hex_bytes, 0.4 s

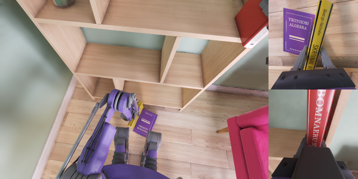R 408 238 396, 14 14 98, 99 0 -14, 32. L 11 1146 305, 9 99 -11, -99 11 12, 40. Head 8 64. Camera 1269, 0 90 44, 100 0 0

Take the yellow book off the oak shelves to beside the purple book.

800800800800800800FFF7F78DC7D9800800800FFF800800
